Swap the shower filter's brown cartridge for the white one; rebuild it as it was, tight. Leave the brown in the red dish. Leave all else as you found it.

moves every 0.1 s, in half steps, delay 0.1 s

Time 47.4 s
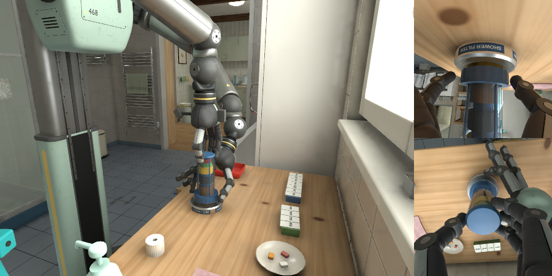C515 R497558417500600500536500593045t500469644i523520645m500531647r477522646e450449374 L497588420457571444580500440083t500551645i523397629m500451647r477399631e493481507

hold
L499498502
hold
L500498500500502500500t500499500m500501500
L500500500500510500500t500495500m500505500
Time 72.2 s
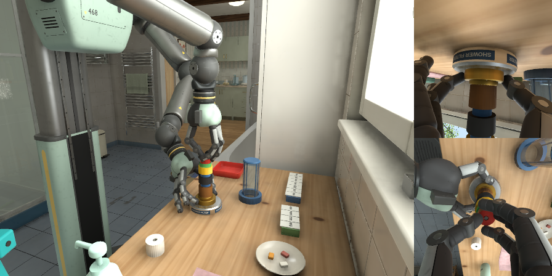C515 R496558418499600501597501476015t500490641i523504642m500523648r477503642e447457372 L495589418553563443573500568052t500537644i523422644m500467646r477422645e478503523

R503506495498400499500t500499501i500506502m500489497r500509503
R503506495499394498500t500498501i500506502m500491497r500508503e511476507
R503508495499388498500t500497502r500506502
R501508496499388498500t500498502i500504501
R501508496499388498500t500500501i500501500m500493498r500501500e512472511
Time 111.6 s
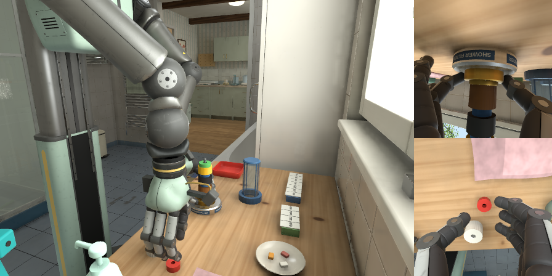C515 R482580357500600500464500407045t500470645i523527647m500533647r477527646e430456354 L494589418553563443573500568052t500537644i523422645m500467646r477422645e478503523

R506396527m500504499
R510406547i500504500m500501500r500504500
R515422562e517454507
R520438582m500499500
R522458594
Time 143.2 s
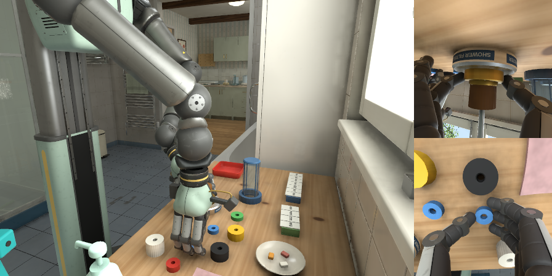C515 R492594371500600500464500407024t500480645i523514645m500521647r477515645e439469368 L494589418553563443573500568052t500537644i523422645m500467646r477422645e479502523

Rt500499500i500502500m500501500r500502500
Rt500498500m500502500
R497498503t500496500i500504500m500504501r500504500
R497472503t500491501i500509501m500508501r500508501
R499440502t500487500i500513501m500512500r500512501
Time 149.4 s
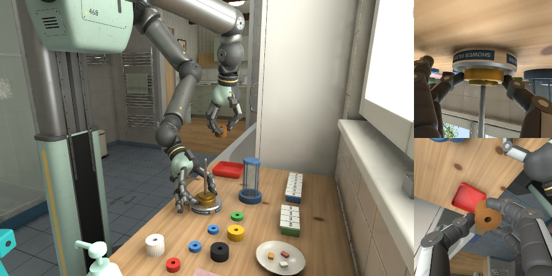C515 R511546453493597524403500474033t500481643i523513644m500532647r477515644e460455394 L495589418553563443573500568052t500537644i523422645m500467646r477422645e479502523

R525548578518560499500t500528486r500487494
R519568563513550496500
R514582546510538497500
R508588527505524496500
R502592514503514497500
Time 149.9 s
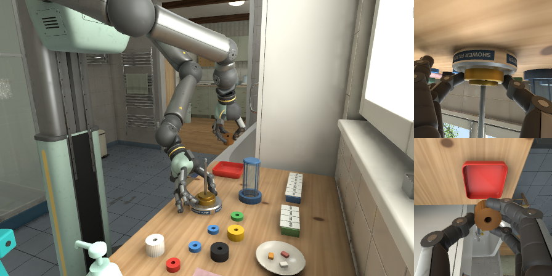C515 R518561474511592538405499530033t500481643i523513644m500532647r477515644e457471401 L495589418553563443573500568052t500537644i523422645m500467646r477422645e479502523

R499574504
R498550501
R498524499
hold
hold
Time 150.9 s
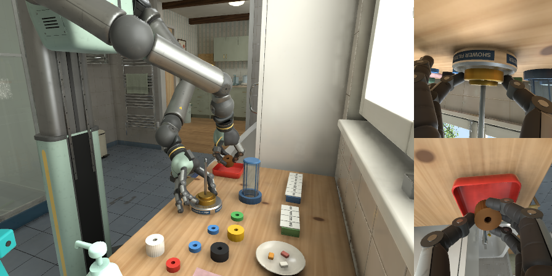C515 R518583476514591538407500536033t500481643i523513644m500532647r477515644e453482410 L495589418553563443573500568052t500537644i523422645m500467646r477422645e479502523

R498516499t500528487m500467488r500488495
hold
hold
hold
R498508501t500522491i500494498m500475493r500491497
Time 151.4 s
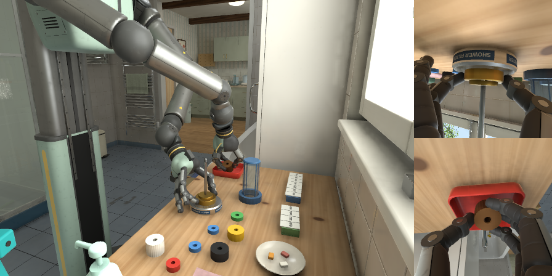C515 R518587476514591538407500536033t500481643i523513644m500531647r477515644e452484413 L495589418553563443573500568052t500537644i523422645m500467646r477422645e479502523

R498510501t500508497i500498499m500491498r500497499
Rt500499500i500501500m500501500r500501500
R498500499
Ri500501500r500501500
Rt500499500i500501500m500501500r500501500
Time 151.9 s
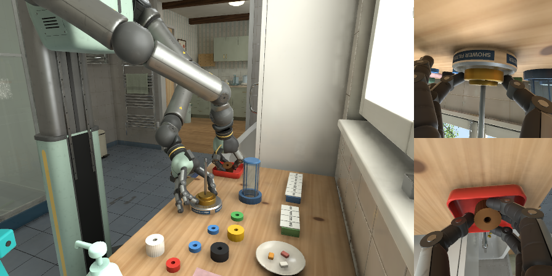C515 R518589476515591538407500536037t500479644i523514644m500533647r477516644e452484414 L495589418553563443573500568052t500537644i523422645m500467646r477422645e479502523

Rt500497500i500504500m500502500r500503500
R498494501t500491501i500512502m500506500r500511501
R498470501500498500500t500487501i500522502m500510499r500518501
R498440499500494500500t500485501i500528502m500513499r500524501
R496416495500490500500t500486501i500523501r500520501
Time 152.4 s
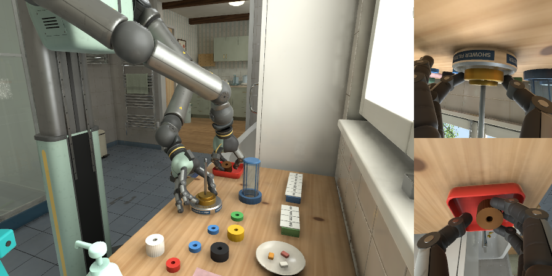C515 R518586476514591538407500536048t500473644i523523645m500539647r477525645e453483413 L495589418553563443573500568052t500537644i523422645m500467646r477422645e479502523

R496398493500486500500i500510501m500504500r500509501
R492394479498482501500i500501500m500499500r500501500
R483404463496478501500i500497500m500497500r500498500
R475420445494472502500t500498500m500497500
R466438427492466502500m500497500
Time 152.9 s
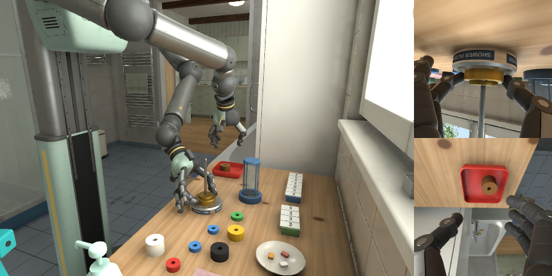C515 R516561471509592538403500522069t500460645i523541646m500546647r477541646e456471399 L495589418553563443573500568052t500537644i523422645m500467646r477422645e479502523

R460462414490466503500m500497500
R458480408490466501500m500496500
R455492407490464501500
R455496407489466499500m500497500
R457498406489466499500
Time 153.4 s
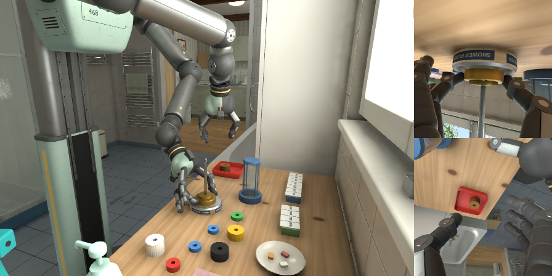C515 R506552448497595531400500490066t500459645i523540646m500542647r477540646e453460383 L495589418553563443573500568052t500537644i523422645m500467646r477422645e479502523

R457498404489466499500
R455498407489468497500
R454500407489468497500
R455500407489466497500
R455498407490466495500
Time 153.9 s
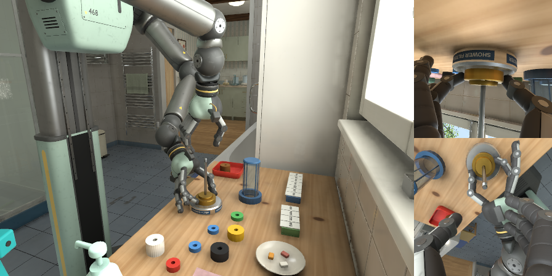C515 R494552422492598519409500460064t500459645i523540646m500540647r477540646e445454368 L495589418553563443573500568052t500537644i523422645m500467646r477422645e479502523

R456498409490466495500
R455500407490466495500
R455500407491468492500
R455502407491466492500
R454516409492466494500
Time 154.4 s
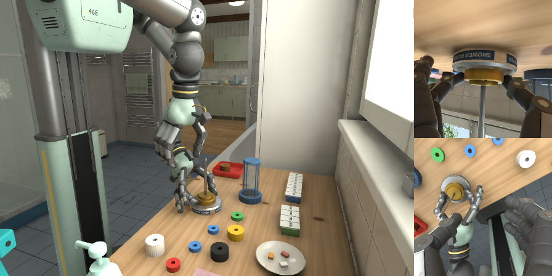C515 R483552399493599509424500435064t500459645i523540646m500540647r477540646e432448354 L495589418553563443573500568052t500537644i523422645m500467646r477422645e479502523

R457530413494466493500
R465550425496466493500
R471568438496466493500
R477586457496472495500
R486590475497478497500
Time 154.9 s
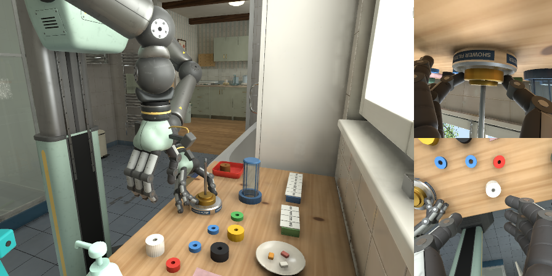C515 R472563374498600502452500413064t500459645i523540646m500540647r477540646e418450346 L495589418553563443573500568052t500537644i523422645m500467646r477422645e479502523

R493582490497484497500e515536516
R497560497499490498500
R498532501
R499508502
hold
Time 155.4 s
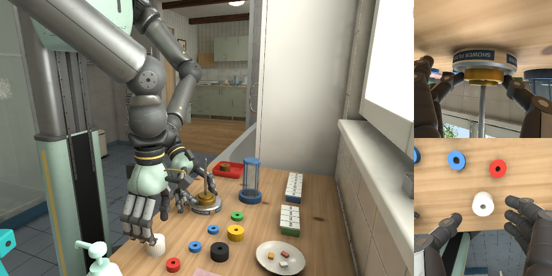C515 R470582369499600501464500407064t500459645i523540646m500540647r477540646e420458349 L495589418553563443573500568052t500537644i523422645m500467646r477422645e479502523

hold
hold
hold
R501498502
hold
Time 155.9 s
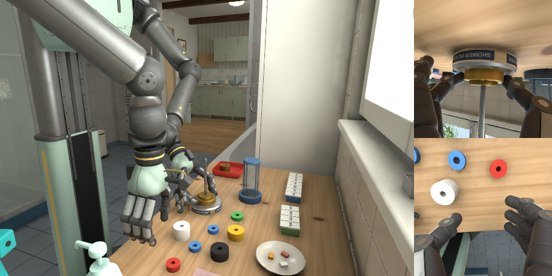C515 R470582370500600501463500407064t500459645i523540646m500540647r477540646e420458349 L495589418553563443573500568052t500537644i523422645m500467646r477422645e479502523

hold
hold
R515496516500514500500
R533496534500528500500
R551498552498534501500
R560500561498534501500
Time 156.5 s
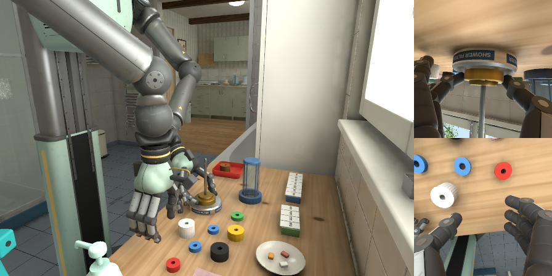C515 R474581373500600501454501411064t500459645i523540646m500540647r477540646e423459351 L495589418553563443573500568052t500537644i523422645m500467646r477422645e479502523

R555498557500530500500
R542496544499524498500
R521498523
R504500507500504500500
R499498502
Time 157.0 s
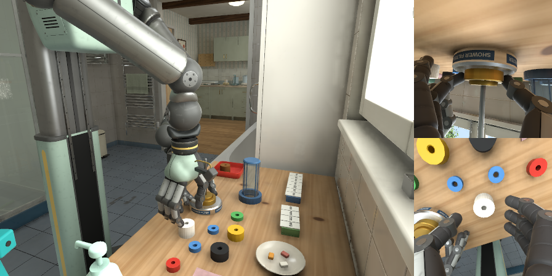C515 R486582385500600500434500425064t500459645i523540646m500540647r477540646e433464360 L495589418553563443573500568052t500537644i523422645m500467646r477422645e479502523

hold
R498502501t500502500i500498500m500498500r500498500
R498518501t500505500i500495500m500495500r500495500
R496536501t500509500i500491500m500491500r500491500
R498538501t500511500i500489500m500489500r500489500
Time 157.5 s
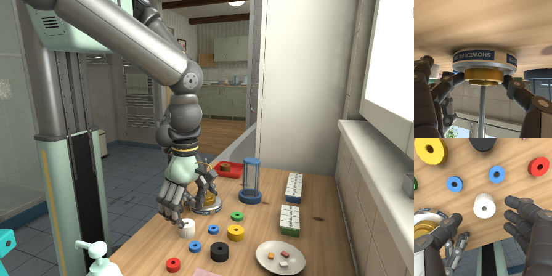C515 R486583385500600500434500425062t500460645i523539646m500539647r477539646e433465361 L495589418553563443573500568052t500537644i523422645m500467646r477422645e479502523

R498532501t500512500i500488500m500488500r500488500
R499518502t500502500i500499500m500499500r500499500
Rt500506499i500497500m500497500r500497500
R498498501t500502500
Rt500506500i500495500m500495500r500495500
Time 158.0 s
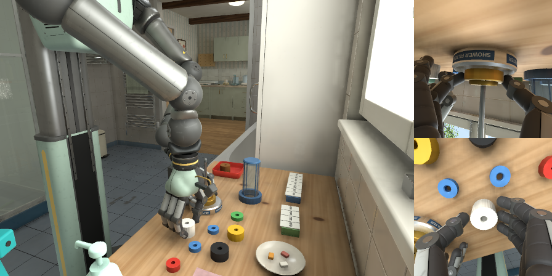C515 R486590385500600500434500425042t500470645i523529647m500529647r477529646e434469363 L495589418553563443573500568052t500537644i523422645m500467646r477422645e479502523

Rt500504500i500495500m500495500
Rt500502500i500499500m500499500r500499500
Rt500508497i500497499m500496498r500497499
R499496502t500514495i500495498m500492497r500494498
R499476502t500517494i500493498m500490497r500493498
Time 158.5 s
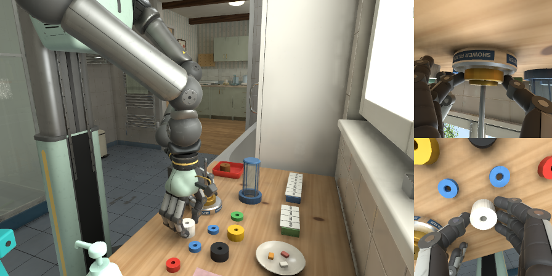C515 R486590385500600500434500425035t500474645i523525646m500526647r477525646e434469363 L495589418553563443573500568052t500537644i523422645m500467646r477422645e479502523

R500452500t500514496
R498428501i500495499m500485497r500496499
R499410504500498500500t500510497m500483496r500497500
R503404511500496500500t500508498i500497500m500487498r500499501
R506404521500494500500t500506499i500499500m500489498r500501501
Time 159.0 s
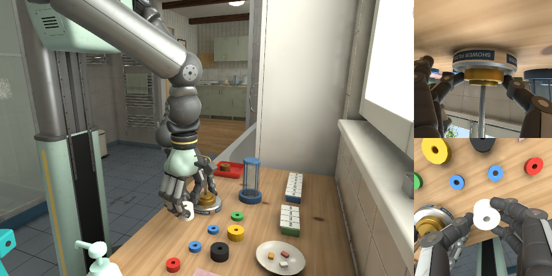C515 R486576385500600500434500425032t500480643i523519645m500529647r477518644e432461358 L495589418553563443573500568052t500537644i523422645m500467646r477422645e479502523

R511406538501488502500t500504500i500501501m500490499r500502501
R516416554501484502500t500502500i500503501m500491499r500503501
R521436569498480501500t500501500i500504501m500492499r500504501
R527452582498476501500t500500499m500493499
R528470586501472502500m500494498r500503500e555482550
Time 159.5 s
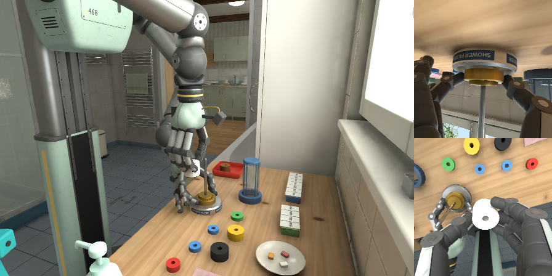C515 R490553397500600500444500417033t500477645i523521646m500528648r477520646e436449358 L495589418553563443573500568052t500537644i523422645m500467646r477422645e479502523

R527482584501474502500t500500499
R521492571500478500500t500501500i500501500
R514498548500484500500t500504499i500499500m500494498r500499500
R505500524t500509498i500497499m500492498r500497499
Rt500514496i500495499m500490498r500495499
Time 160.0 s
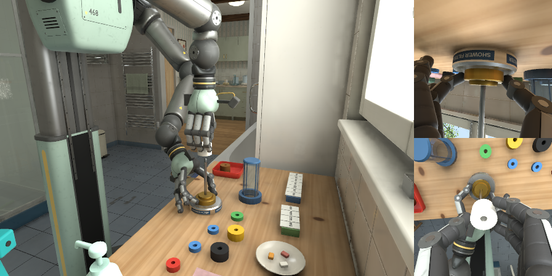C515 R497549416499600500463500407034t500474645i523522646m500526647r477523646e448447370 L495589418553563443573500568052t500537644i523422645m500467646r477422645e479502523

Rt500513496
Rt500510497i500498500m500491498
Rt500505499i500501500m500491498r500500501
Rt500502500i500502501m500492498r500502501
R498500501t500501500i500503501r500503501
